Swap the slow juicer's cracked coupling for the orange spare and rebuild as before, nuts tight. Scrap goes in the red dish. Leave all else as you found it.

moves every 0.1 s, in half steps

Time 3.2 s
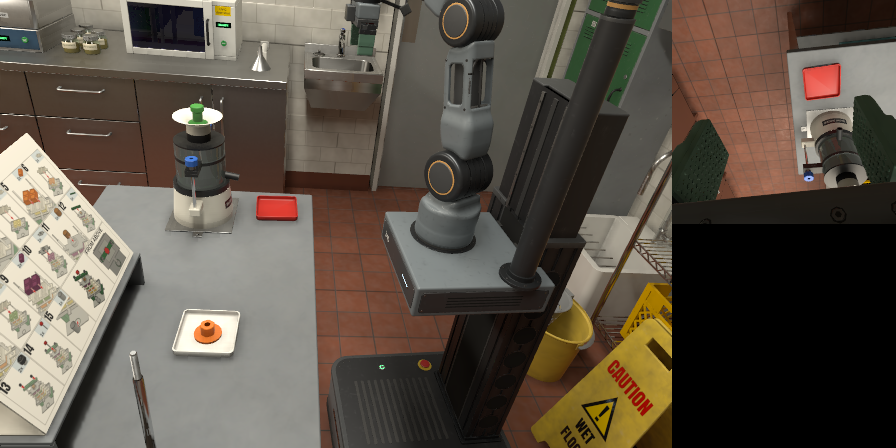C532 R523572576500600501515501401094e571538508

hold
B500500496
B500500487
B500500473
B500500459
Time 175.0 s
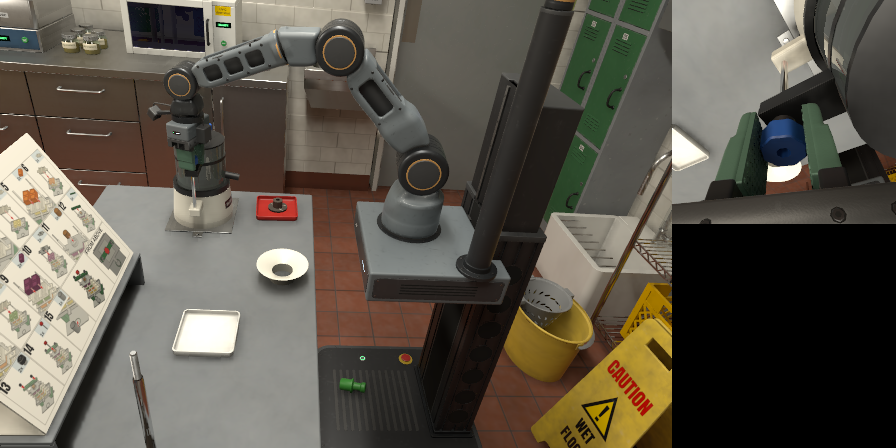C532 R427631509501600500527500596029e508556506

hold
R499502501500550500500
R499502501501600499500
R499502501501622499500
R499502501501622499500
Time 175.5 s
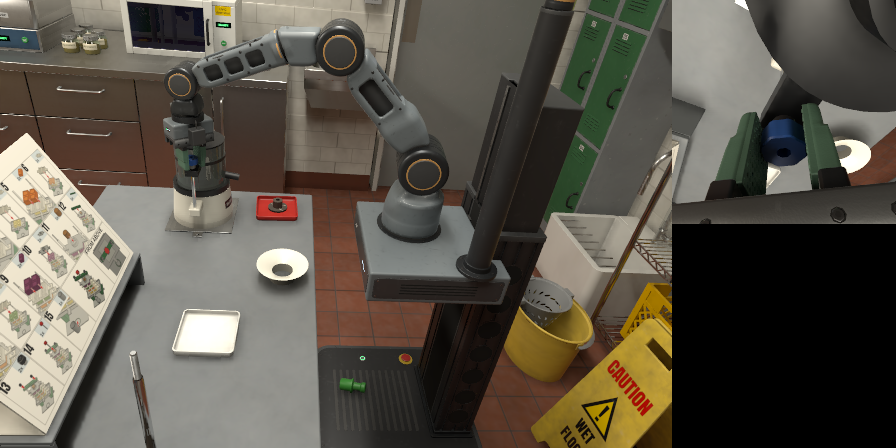C532 R427631509500600499582500558029e508556506

R499502501503624497500
R499502501502624496500
R499502501502626496500
R499502501502626496500
R500502503502624496500
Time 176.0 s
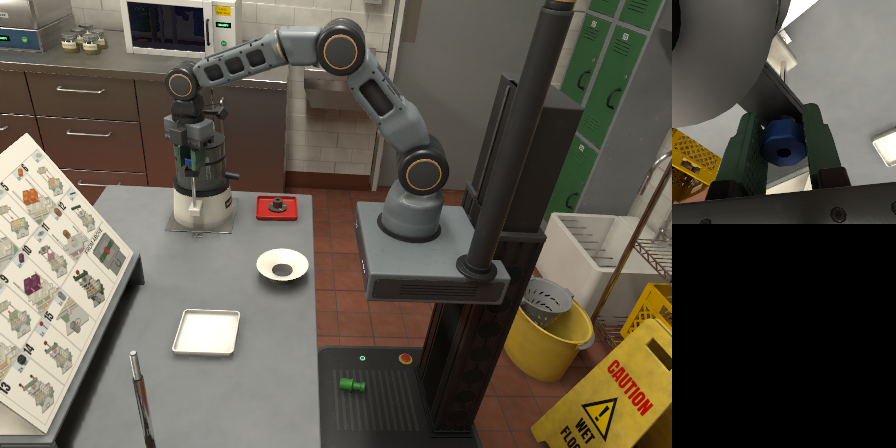C532 R427631509499600500587501451029e508556506

R500502503500624494500
R500502503500624494500
R500502500499626496500
R500502500499624496500
R500502500499624496500
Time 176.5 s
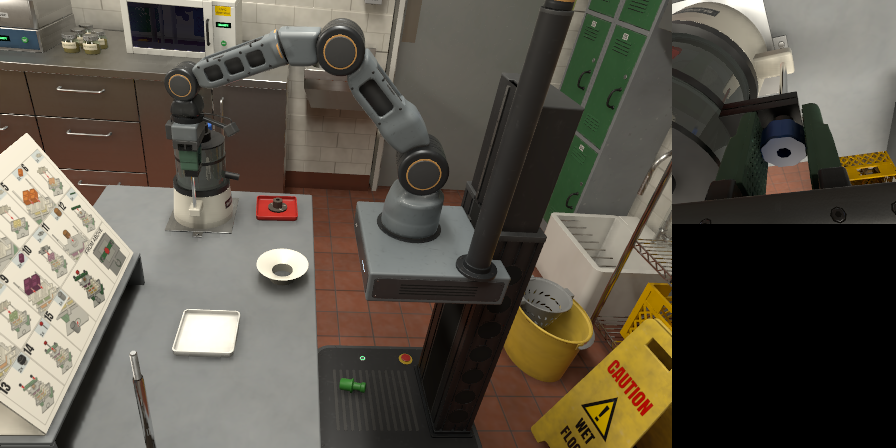C532 R427631509500600500494500400029e508556505

R500502500499624496500
R500502500497624497500
R500502500499624499500
R500502500500624497500
R500502500500622497500
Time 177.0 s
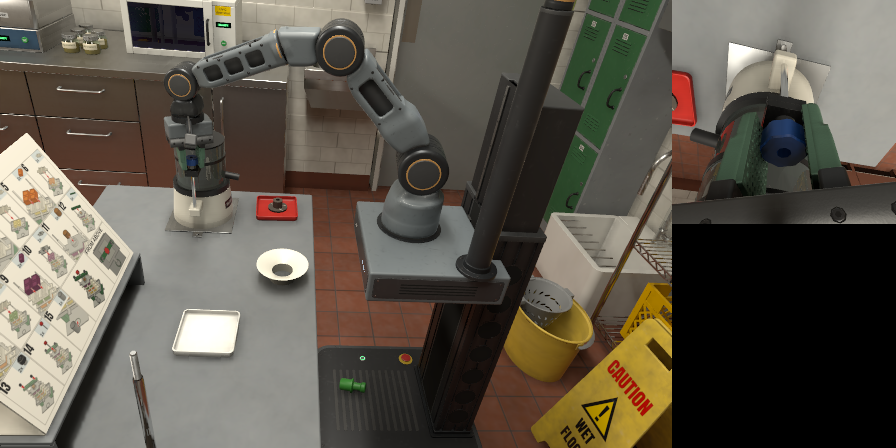C532 R427631509500600500407500463029e508556506

R499502501500622497500
R499502501500624497500
R499502501500624497500
R499502501500624497500
R500502500500622497500
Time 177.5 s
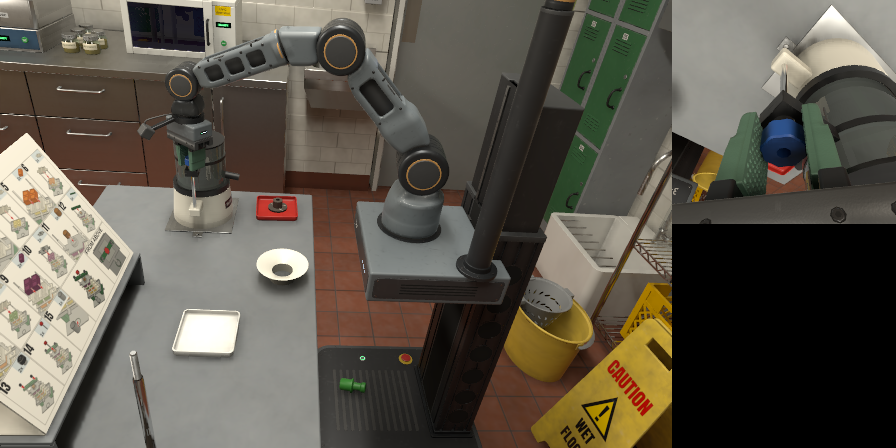C532 R427631509499600500426499568029e508556506

R500502500499624496500
R499502501499614496510
R499502501499572496509
R499502501499528496500
hold
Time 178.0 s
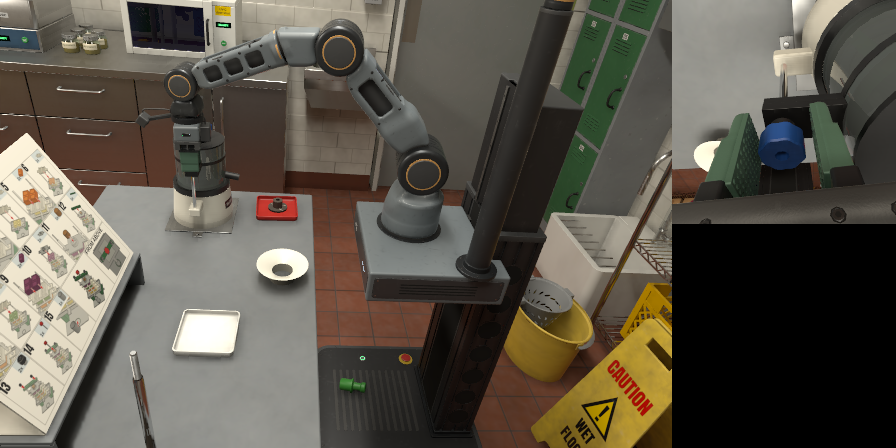C532 R427631510500600500484500599038e508556506

R501500499499492499500
R501500499499454501500
R500500500499412501500
R500500500499392501500
R500500500499386501500
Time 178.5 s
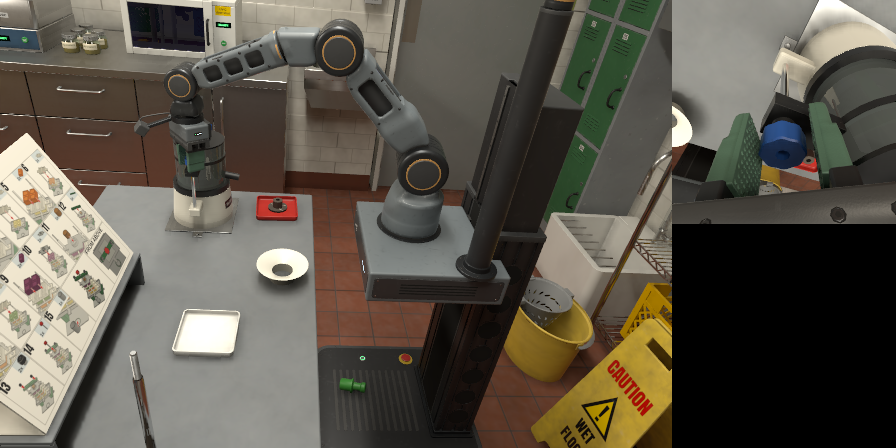C532 R427631509500600499429501570038e508556506

R500500500499386501500
R500500500499386501500
R500500500499386501500
R500500500500386503500
R500500500500386503500
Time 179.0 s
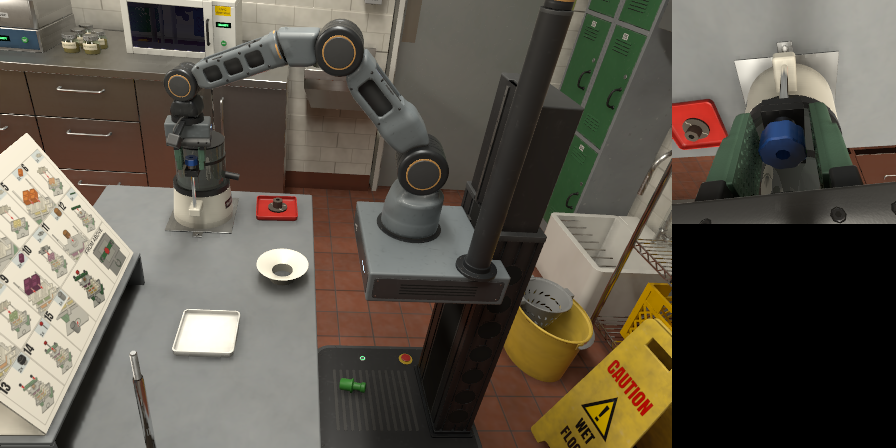C532 R427631509500600499403500474038e508556506

R500500500499386501500
R500500500500386500500
R500500500499386501500
R500498500499386501500
R500500503499386501500
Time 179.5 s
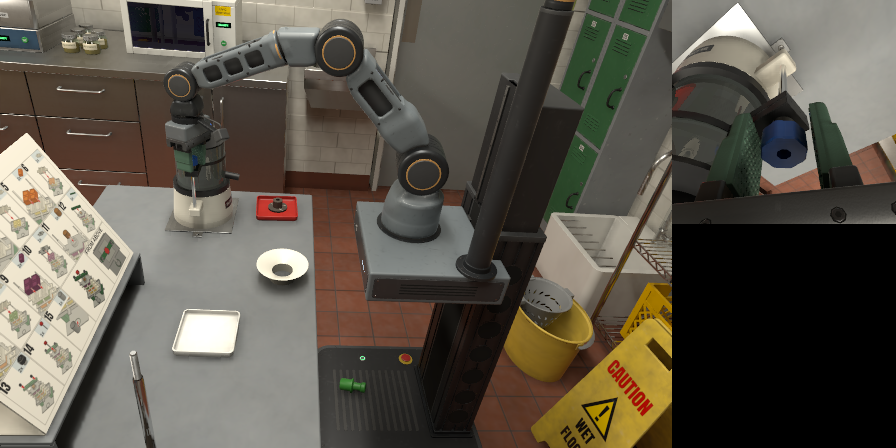C532 R427631509501600499474499403038e507556506

R500500500499388501500
R500500500499386501500
R500500500500386503500
R500500500500386503500
R500500500499386501500
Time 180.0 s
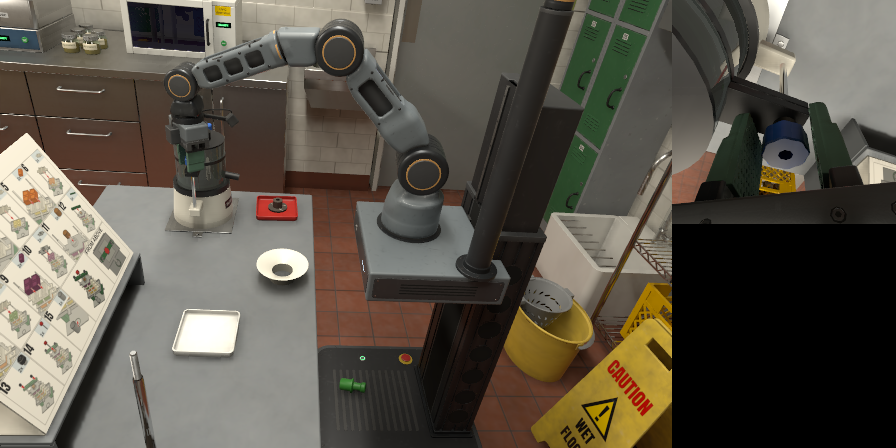C532 R427631510500600499562499421038e508556506

R500500500500386500500
R500500500499386501500
R500500500499386501500
R500500500499386501500
R500500500500386503500
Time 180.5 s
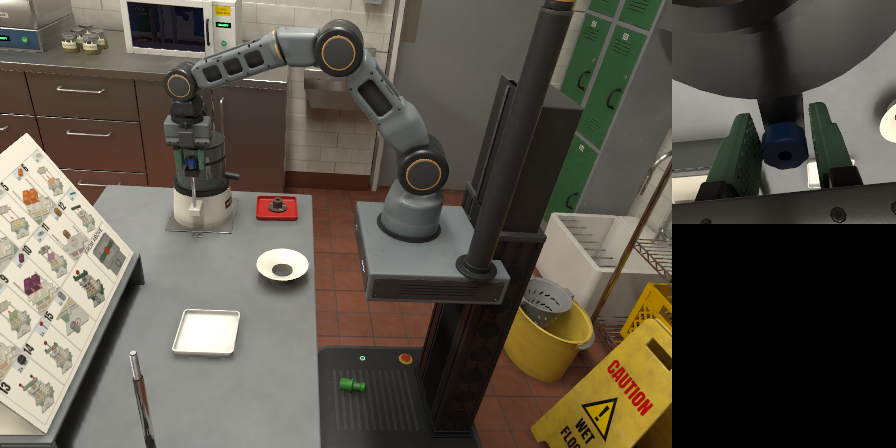C532 R427631509501600499597499524038e507556506

R500500500500386503500
R500498500499394501463
R500500500500432500500
R500500500500474500500
R500500500
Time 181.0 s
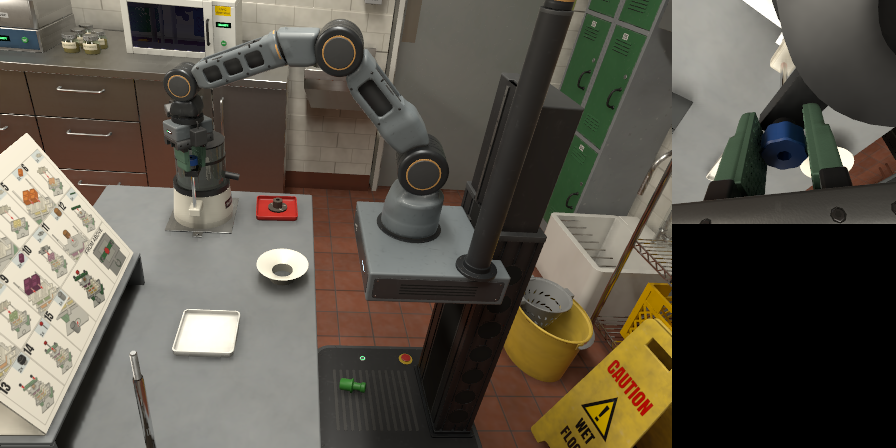C532 R427631509501600500565500576030e507556506

hold
hold
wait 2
R500500500500546500500
R500500500501592499500
R500500500501614499500
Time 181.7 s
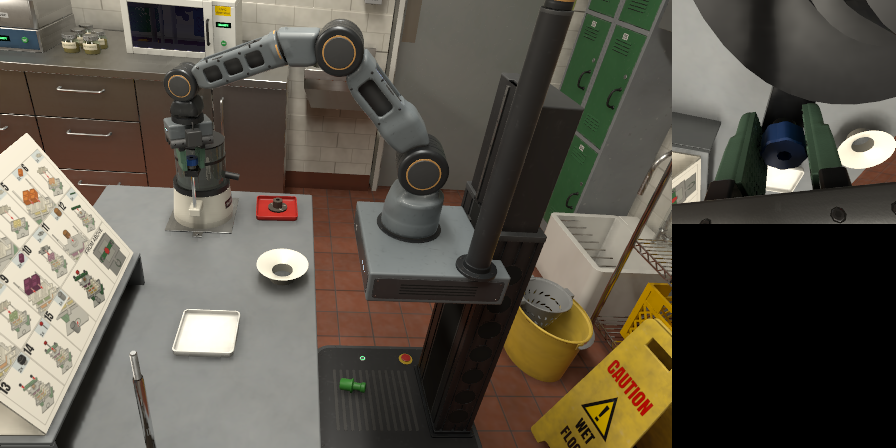C532 R427631510500600500591500542029e508556506

R500500500501614499500
R500500500500614497500
R500500500500614497500
R500500500502616496500
R500500500502614496500
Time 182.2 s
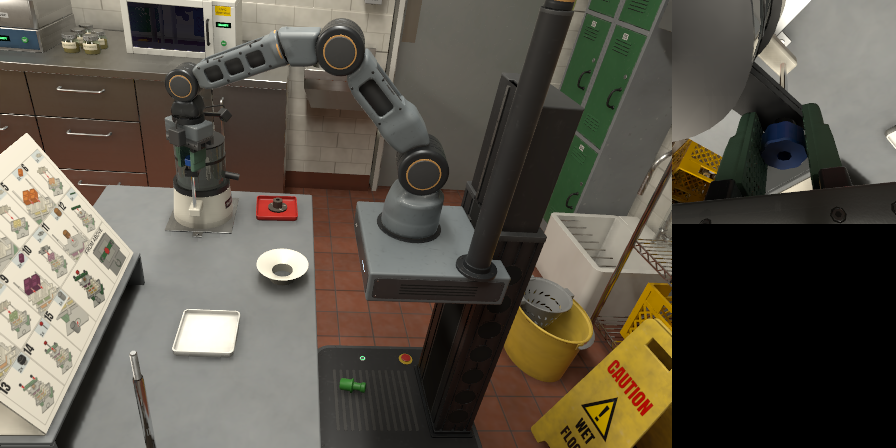C532 R427631510500600500587500452029e508556506

R500500500500614497500
R497500500500614497500
R497500500499612496500
R497500500500614497500
R497500500499614499500
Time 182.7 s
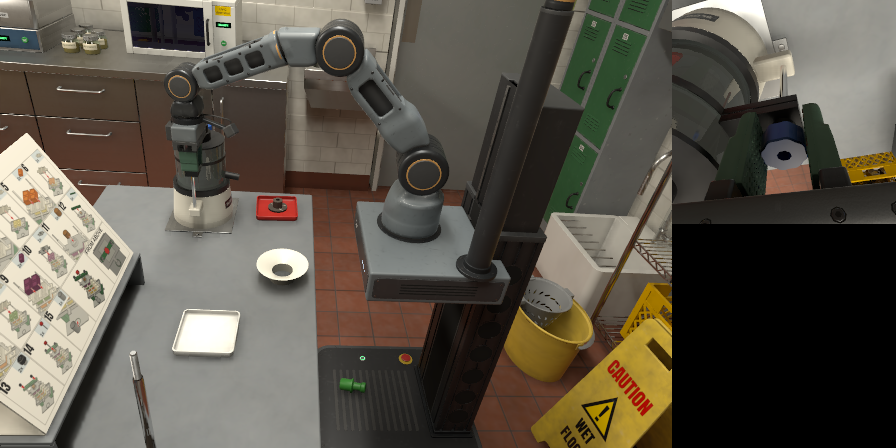C532 R427631509501600500492500400029e508556506

R497500500499614499500
R499500501499614499500
R499500501500614497500
R499500501501614499500
R499500501501614499500
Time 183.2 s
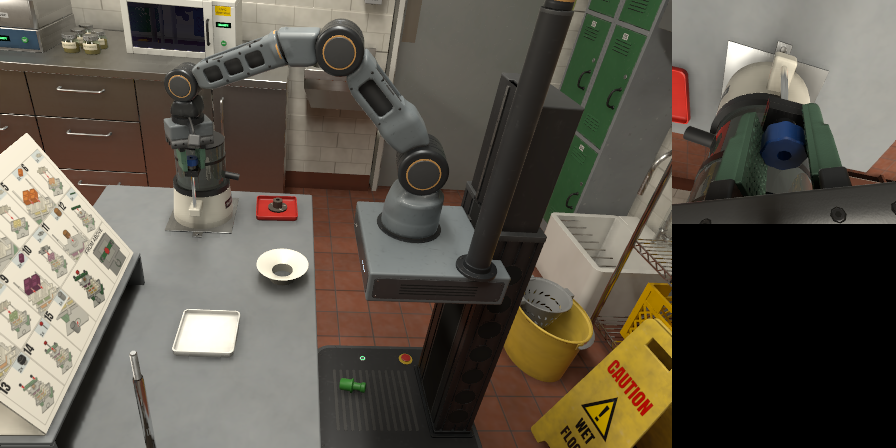C532 R427631509500600499410500456029e508556506

R499500501501614499500
R499500501502614496500
R500500503502614496500
R500500503502612496500
R500500503502612496500
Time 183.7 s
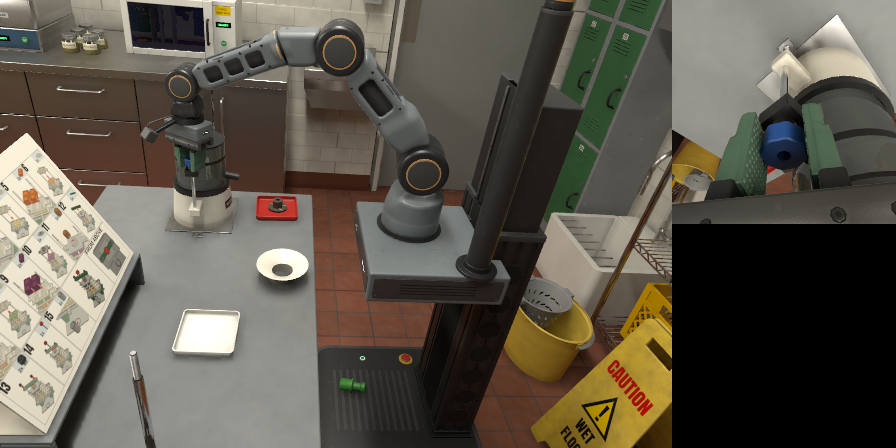C532 R427631509500600499411500546029e508556506

R500500503502614496500
R500500503500614497500
R500500503500608497510
R501500501500568497508
hold
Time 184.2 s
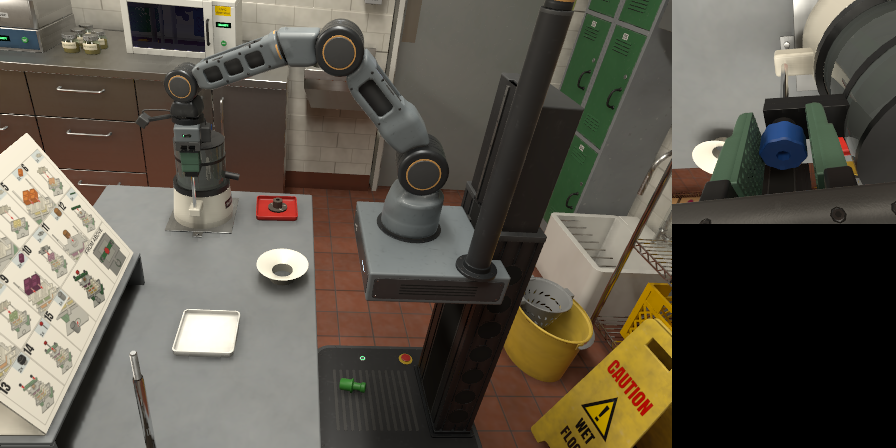C532 R427631510500600500484500599038e508556506

R500500500499504499500
R500500500499492499500
R500500500500450500500
R500500500499404501500
R500500500499382501500
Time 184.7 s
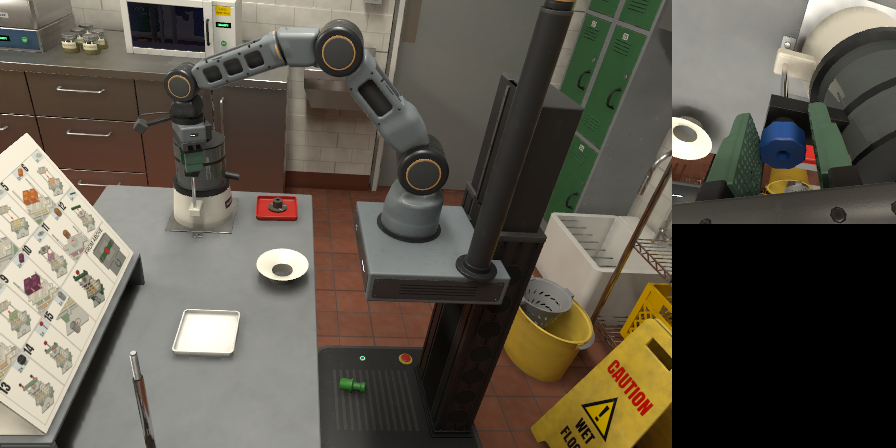C532 R427631509501600499442501581037e507556506

R500500500499378501500
R500500500499376501500
R500500500499378501500
R500500500499378501500
R500500500499378501500
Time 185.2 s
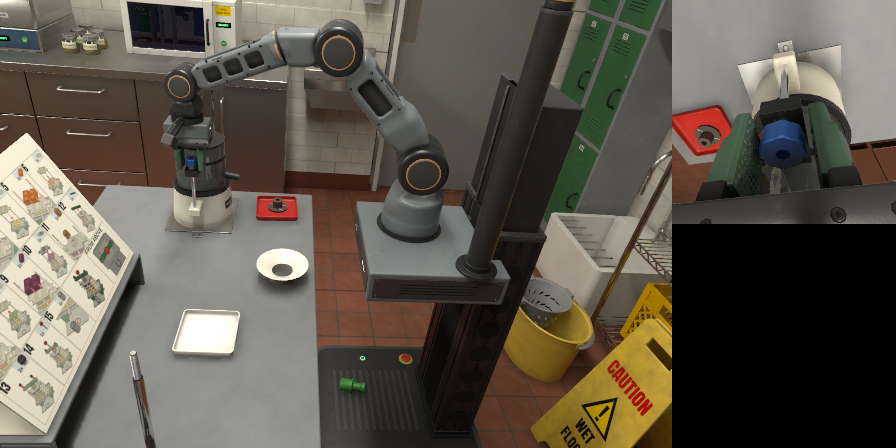C532 R427632510501600499401501483037e507556506

R500500500499376501500
R500500500499378501500
R500500500499376501500
R500500500499376501500
R500500500499376501500
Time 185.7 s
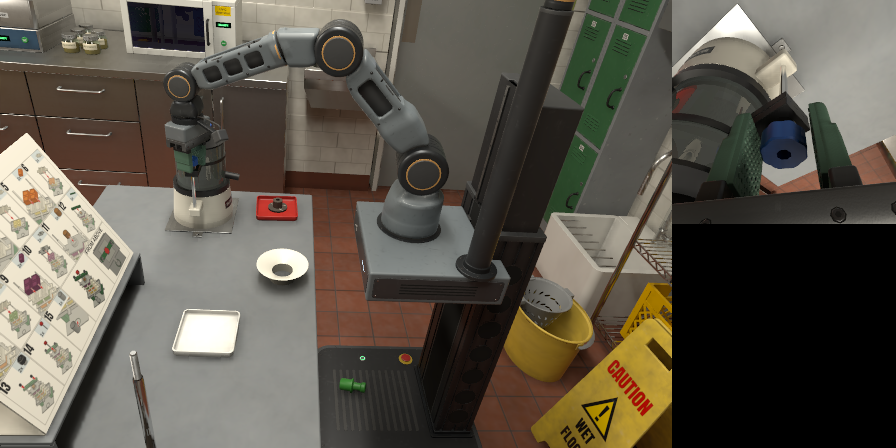C532 R427632509501600499462500407037e507556506

R500500500499378501500
R500500500499378501500
R500500500499376501500
R500500500499378501500
R500500500499376501500
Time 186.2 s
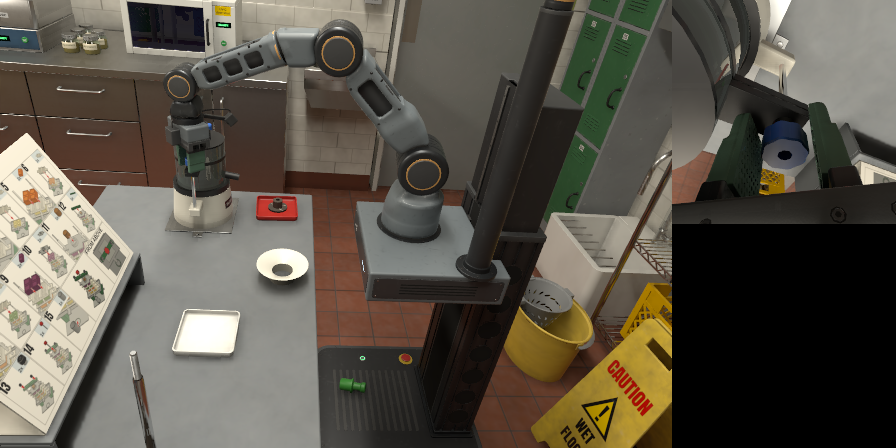C532 R427632509501600499575499433037e507557506

R500498500499378501500
R500498500499376501500
R500500500499378501500
R500500500499376501500
R499500501497376503500
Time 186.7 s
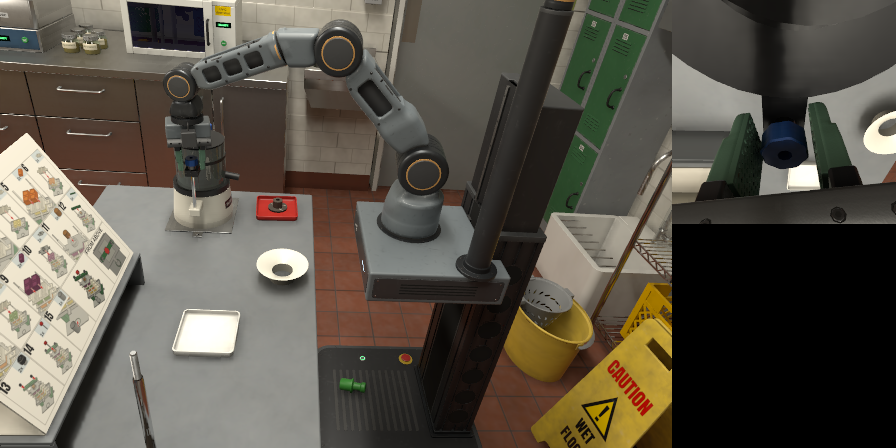C532 R427631509501600500592499539037e507557506

R500500500497378503500
R500500500500378503500
R500500500500384503463
R500500500499428501500
R501500501500474500500
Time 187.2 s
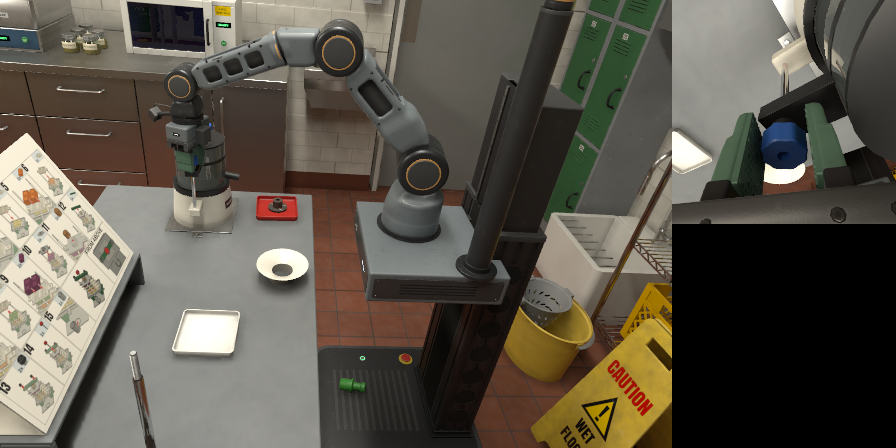C532 R427631509500600499528501596030e507556506

R501500501500496500500
hold
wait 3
R500500500501550499500
R500500500501600499500
R500500500501622499500
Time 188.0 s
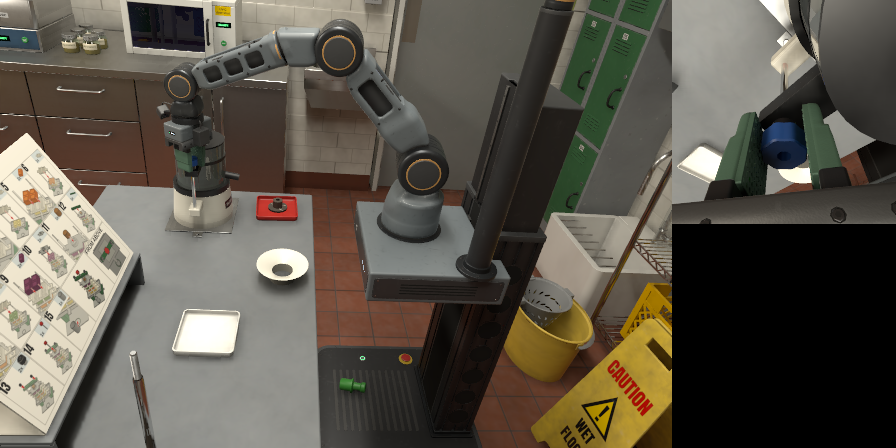C532 R427631509500600499550500587029e507556506

R500500500502622496500
R500500500502622496500
R500500500502624496500
R500500500502624496500
R500500500502622496500
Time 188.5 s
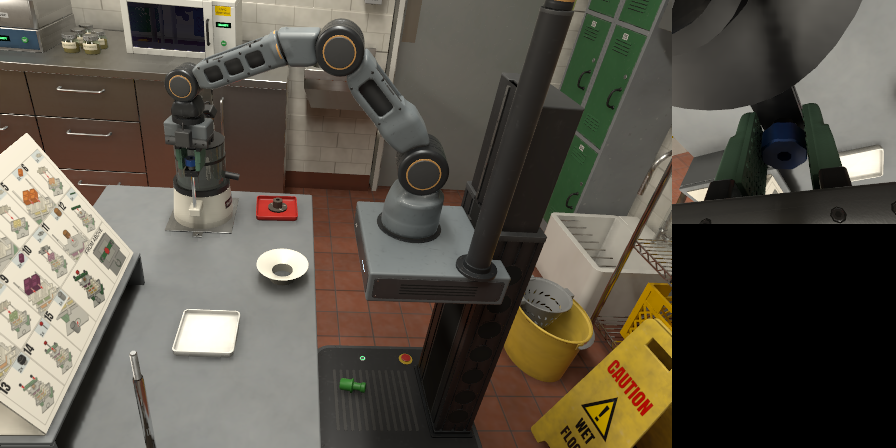C532 R427632510500600499600500493029e508556506

R500500500502622496500
R499500499502622496500
R497500500502622496500
R497500500500624497500
R497500500500624497500
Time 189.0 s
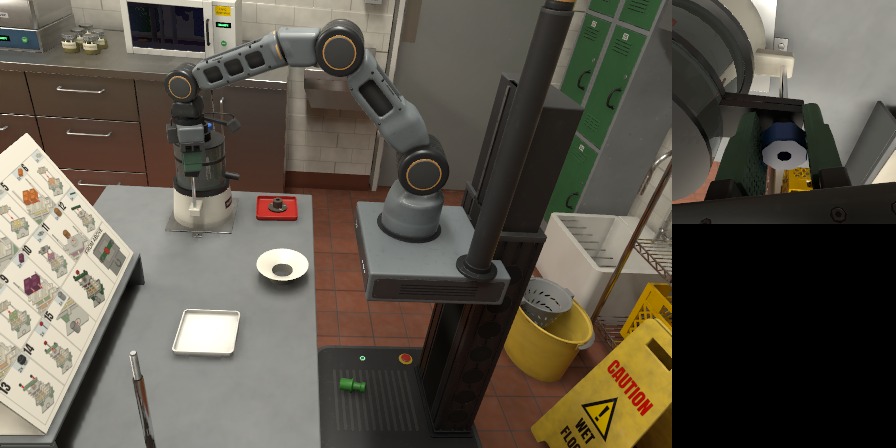C532 R427632509500600500537500407029e508556506

R497500500499622499500
R497500500499624499500
R497500500500624497500
R499500501500624497500
R497500503501622499500
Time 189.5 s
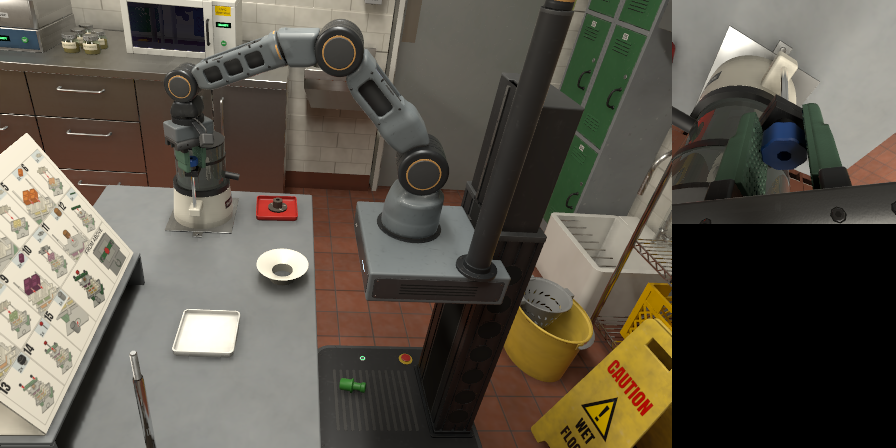C532 R427632509501600499424500435029e507556506

R497500503501622499500
R497500503503622497500
R500500503502624496500
R500500503502622496500
R500500503502624496500
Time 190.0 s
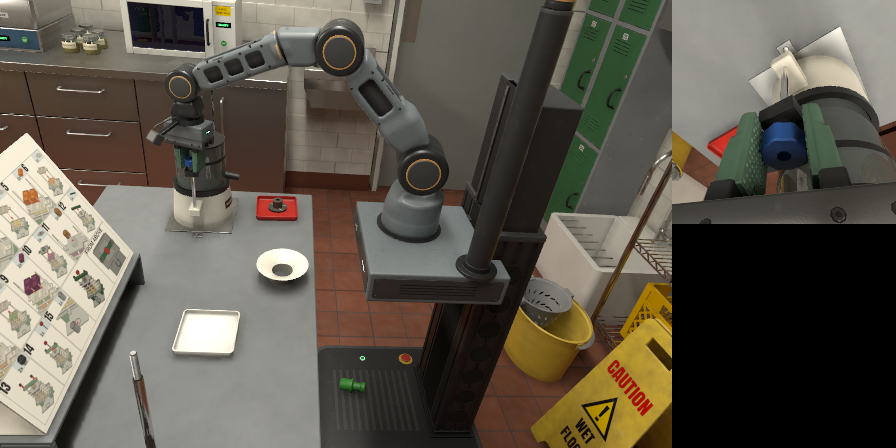C532 R427632509499600499408500539029e508556506

R500500503502624496500
R500500503500622497500
R500500503500614497510
R501500501500574497508
R501500501500530497500
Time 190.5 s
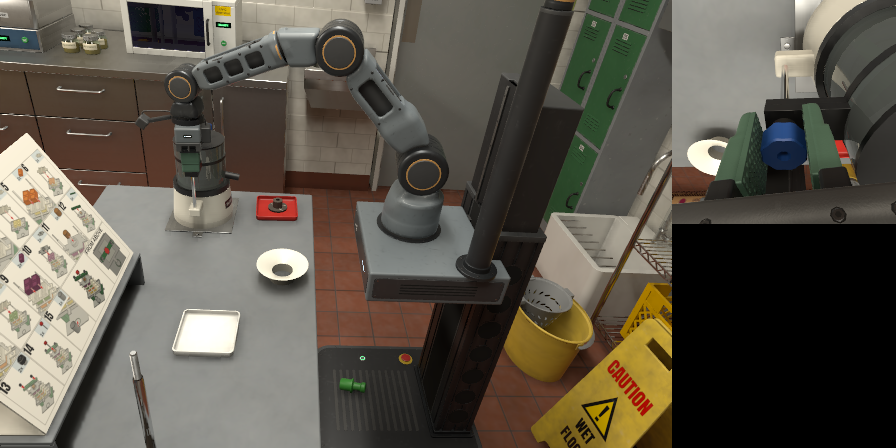C532 R427632509500600500479500598029e508556506

hold
R501500501499500499500
hold
R500500500500490500500
R500500500500450500500
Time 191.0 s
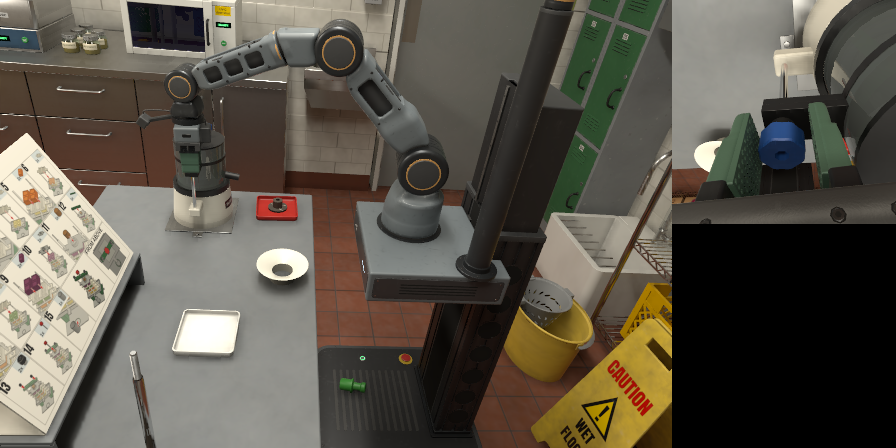C532 R427632510500600500482500598037e507556506

R500500500499406501500
R500500500499384501500
R500500500499378501500
R500500500499378501500
R500500500499376501500
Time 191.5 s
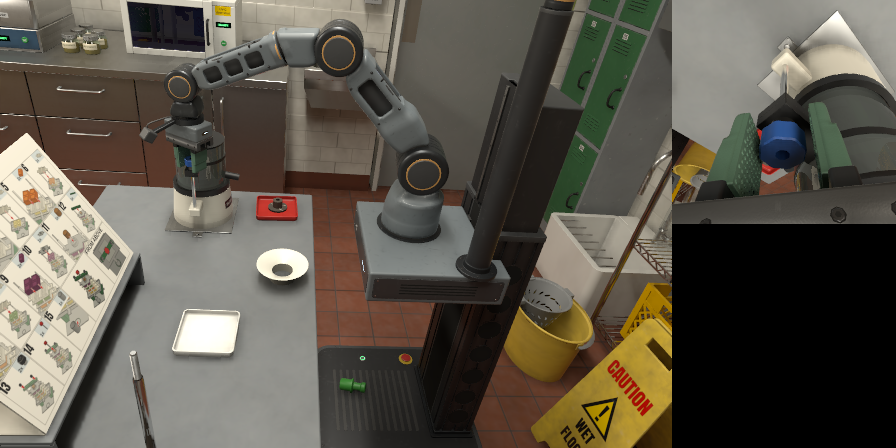C532 R427632510500600499408501539037e507556506

R500500500499376501500
R500500500499378501500
R500500500499378501500
R500500500499378501500
R500500500499378501500
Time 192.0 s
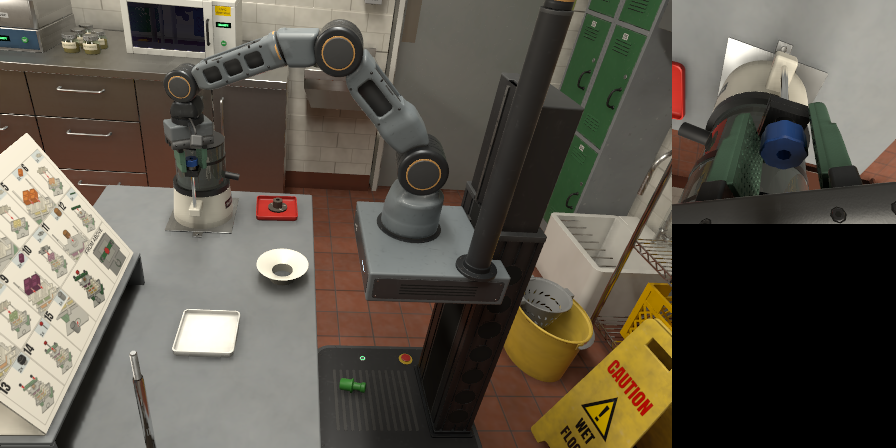C532 R427632510501600499425500434037e507557506

R500500500499378501500
R500498500499378501500
R500498500499384501463
R500500500499428501500
R500500500500472500500
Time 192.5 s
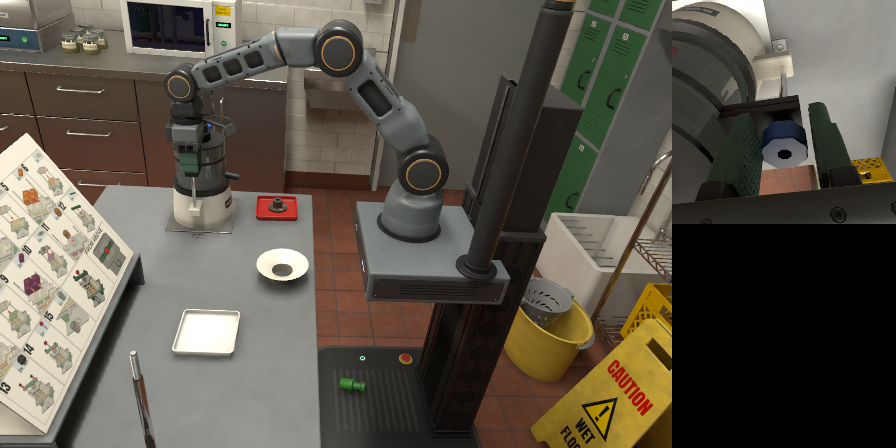C532 R427632509501600499512499401037e507557506

hold
hold
hold
R499500501500510500500
R499500501500550500500
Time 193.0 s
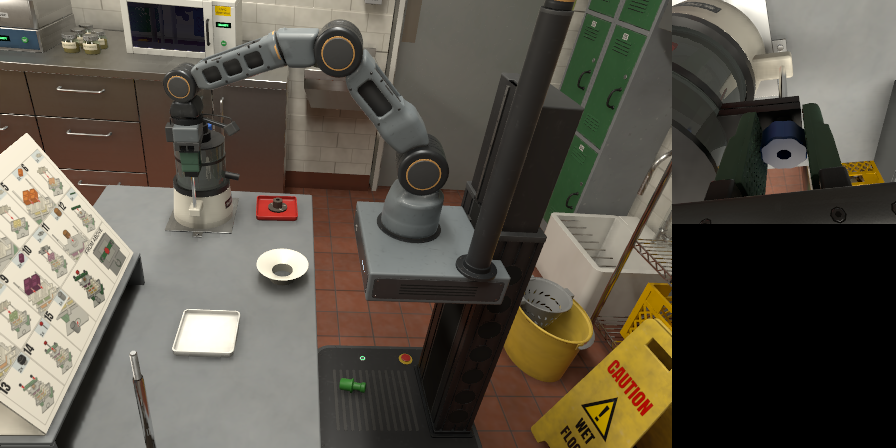C532 R427632509501600499513499401029e507557506

R499500501500594500500
R499500501501618499500
R499500501501620499500
R499500501503622497500
R499500501503622497500
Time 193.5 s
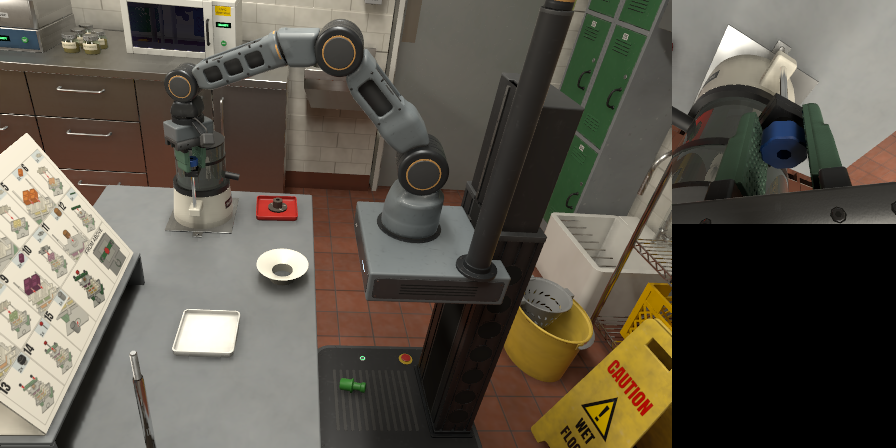C532 R427632509500600499425499433029e507556506

R499500501503624497500
R499500501501620499500
R500500500501598499500
R500500500501578499500
R500500500500568497500
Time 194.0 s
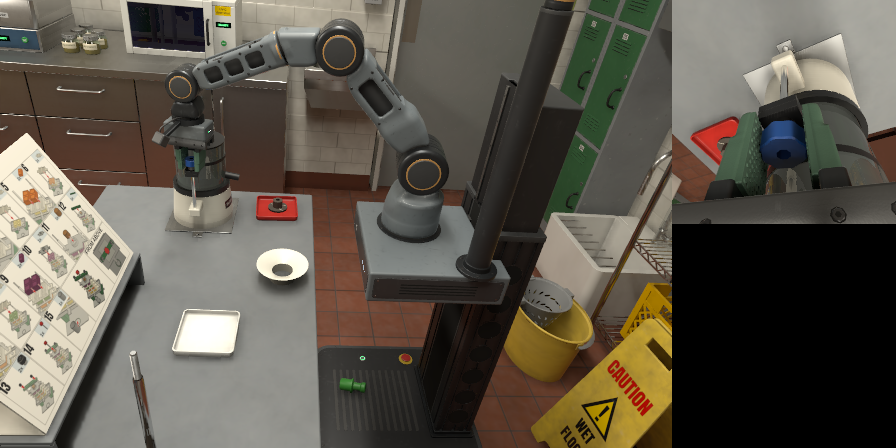C532 R427632509500600499402500521029e508556506

R500500500500564497500
R499500501501562499500
R499500501501564499500
R499500501500566497500
R499500501500562497500
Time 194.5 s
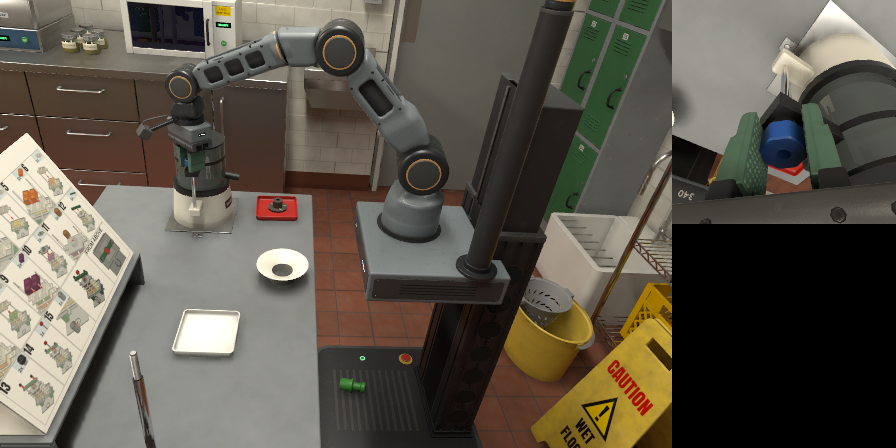C532 R427632509500600499425500566029e508556506

R499500501500540497500
hold
hold
R497500500500506500510
hold
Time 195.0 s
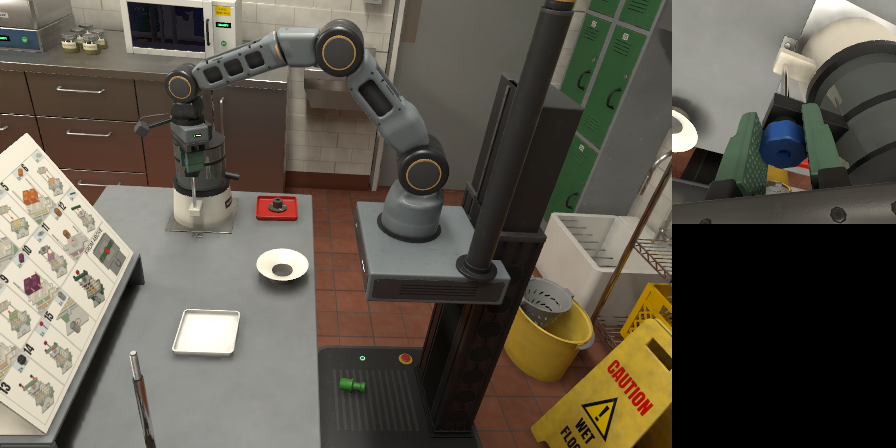C532 R427632509500600500441501580029e507556506

hold
hold
R501498501
R501484501
R500470500
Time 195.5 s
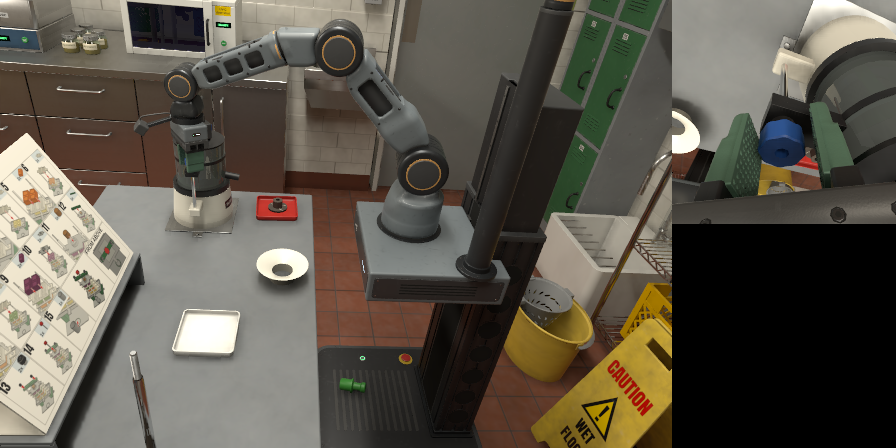C532 R427631510500600500442501582039e508556506

R503462497
R507464493500496500500
R524474475506486500500
R543488458511474500487
R557498444520452498500
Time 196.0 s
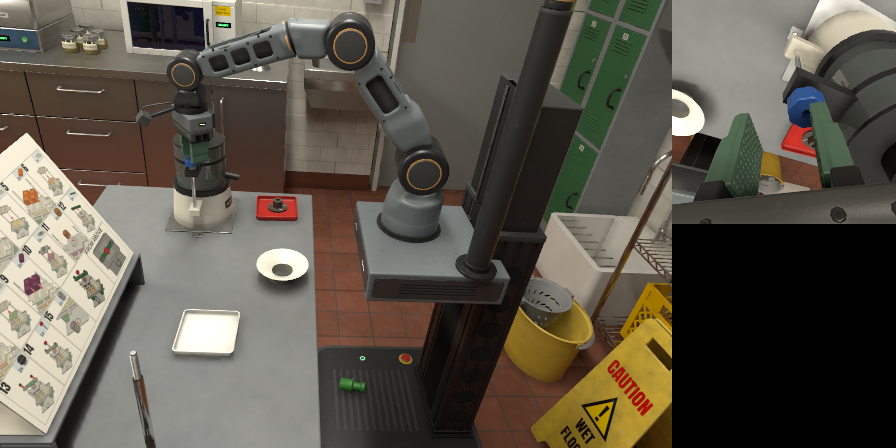C532 R432623505500600504435497576039e514551503

R565508440527432494500
R568520435533420489500
R571528435535416484500
R569534436536414477500
R570540438538414470500
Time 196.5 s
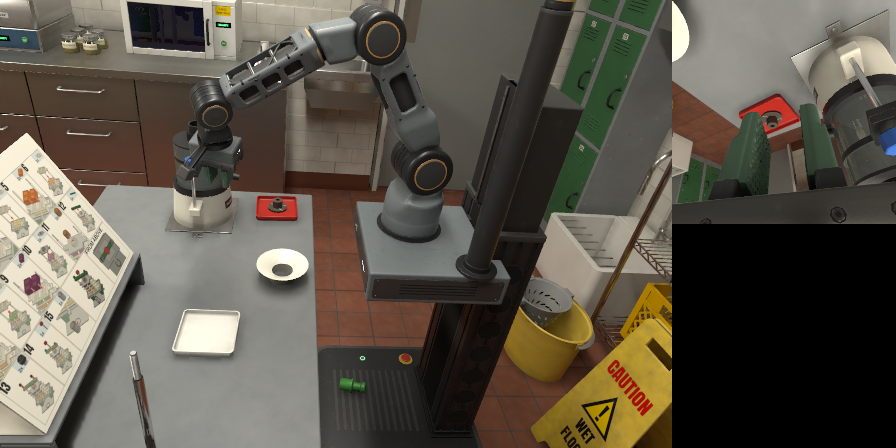C532 R448628490498596529402492520026e524546493

R568546438537418466500
R566550439537420460500
R566554442540422455500
R562556443539426451500
R559560446539430445500
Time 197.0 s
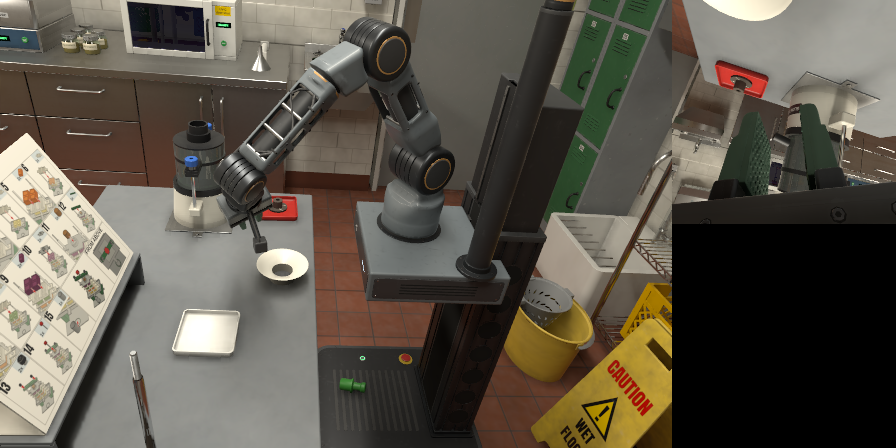C532 R467642472496578563423538448026e523550478

R557562447541436441500
R556566448539440436500
R553566451538446435500
R550566454533456442500
R544560459526470457500
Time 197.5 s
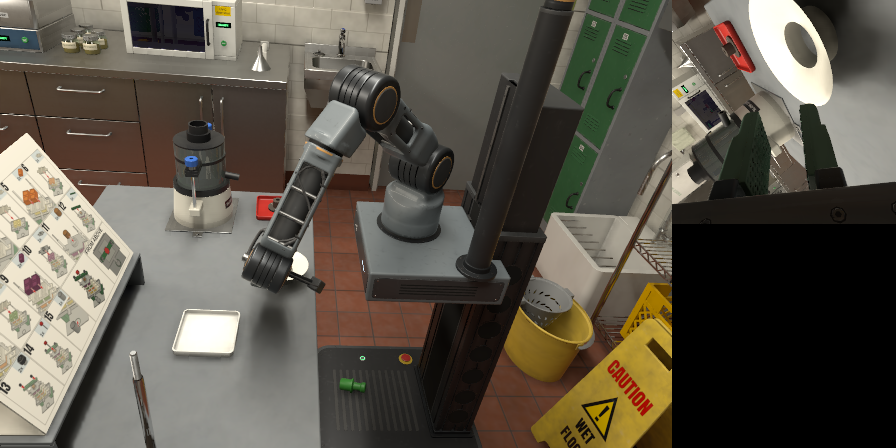C532 R481659458494554584489583446026e519567456

R532548470514484474500
R521534481505494487500
R509518492
R503506497
hold
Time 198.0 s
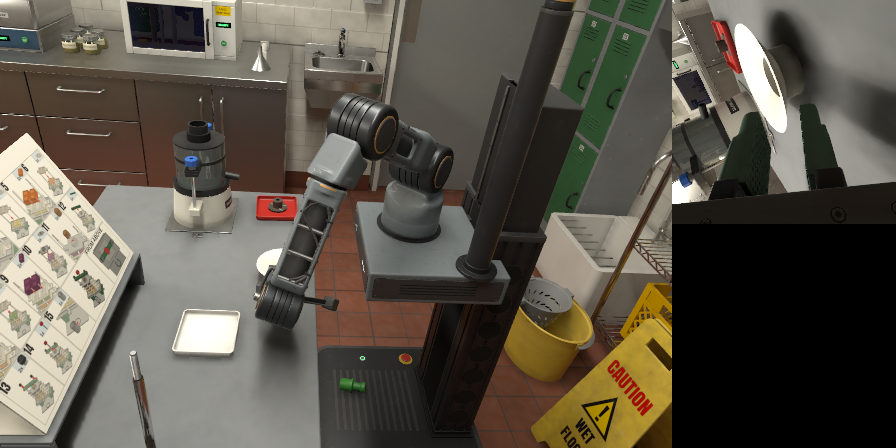C532 R486667453494548587504587452026e519575449

hold
R498506513
R498514527
R496520539
R495524545
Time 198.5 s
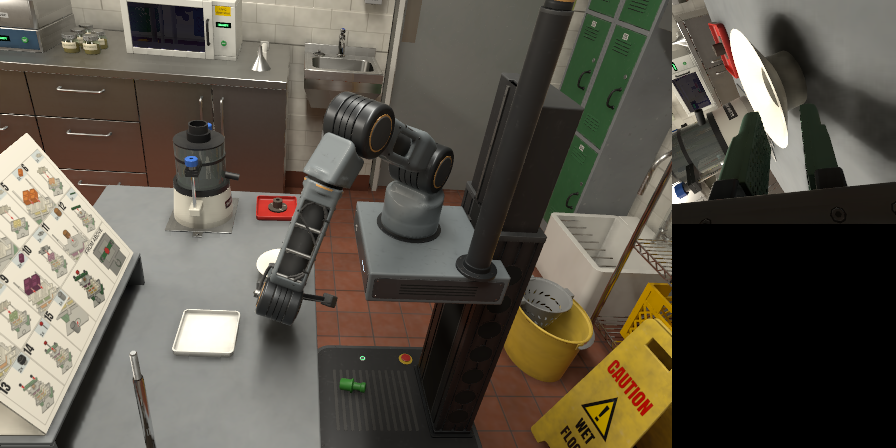C532 R486671459494549587504587451026e518575450

R497520538
R498514527
R501506513
hold
R500500500
R499500499500500500474
hold
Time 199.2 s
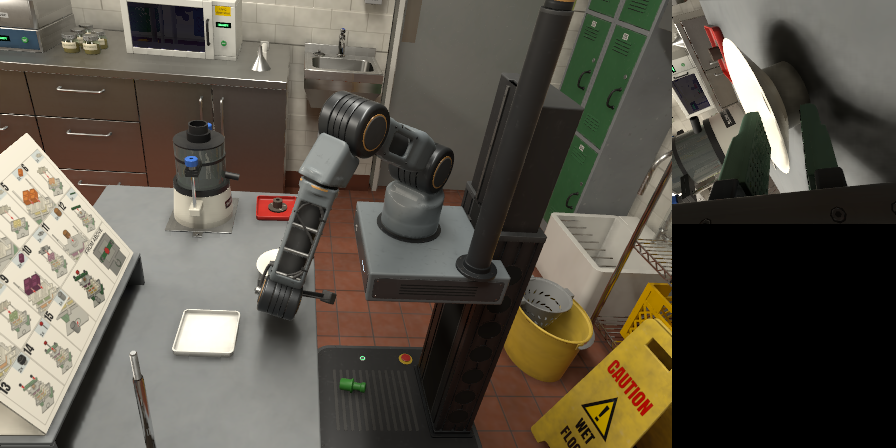C532 R485673464494549587504587451026e516575452

hold
hold
hold
hold
hold
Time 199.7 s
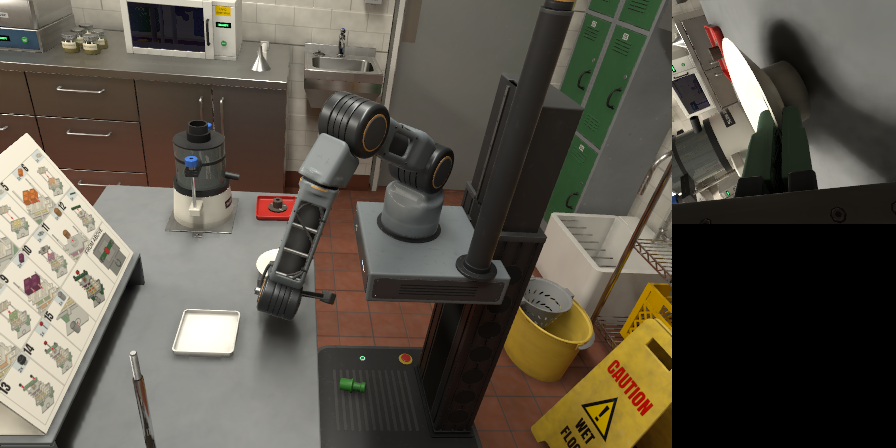C532 R485673464494549587504587451003e516575452

hold
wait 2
R499486501
R499466501
R494438508
R487418515
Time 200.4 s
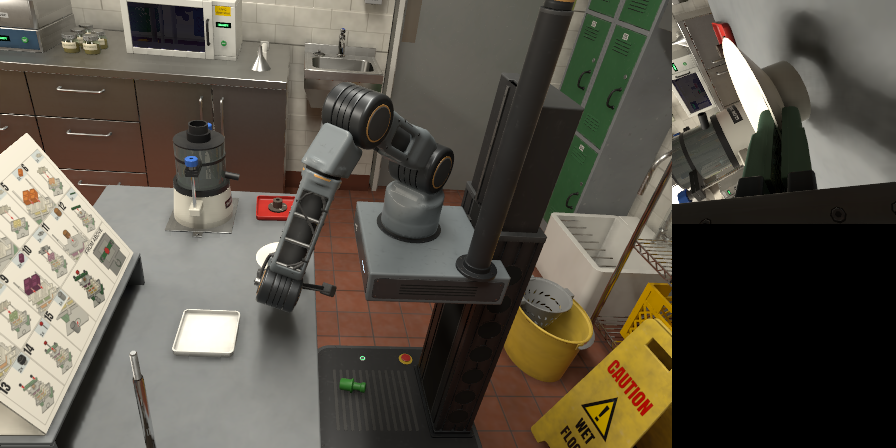C532 R485666464494549587504587451003e517570455

R478406523
R470404530
R463406537
R459410541
R454414545
